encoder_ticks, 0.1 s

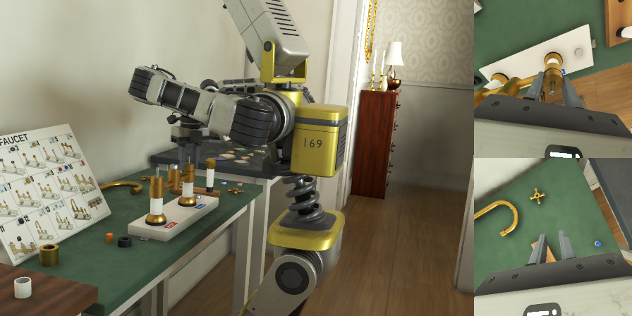R joints 120 73 -122 105 -102 67 50, 488 -400 184, 41 -11 -91, -26 -97 0, 24. L joints 102 -7 -100 87 -78 80 58, 350 -116 155, 0 1 -100, -55 -84 -1, 35. Torso joints 403. Base. Camera -290 1269 502, 32 -92 -20, -94 -34 6
3409,2878,659,3247,891,2815,2611,24,3205,1968,910,3034,1165,2956,2710,35,403,0,0,2048

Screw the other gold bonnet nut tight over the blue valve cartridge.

3408,2877,658,3246,891,2814,2611,24,3186,1972,928,3032,1146,2971,2399,0,403,0,0,2048
